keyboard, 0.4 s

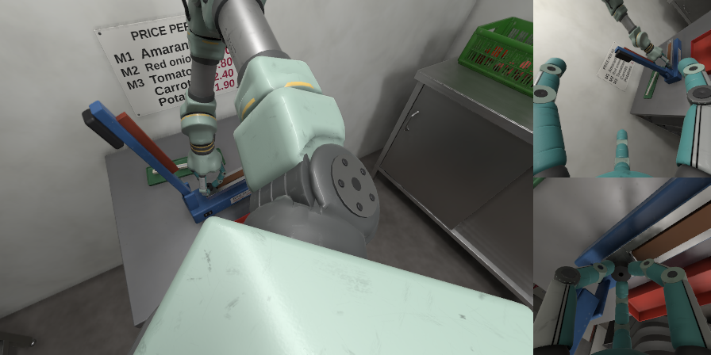R -174 591 451, -8 100 -5, 84 4 -55, 21, tips 0 -20 146, 15 8 144, -17 9 146. L -426 246 9, 39 7 92, 83 41 -38, 142, tips 0 82 147, 71 -41 147, -71 -41 147. Base. Head -73 51. Camera 690, 0 77 63, 100 0 0

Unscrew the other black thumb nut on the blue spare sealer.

R> w1 i4 q45 j2 x15
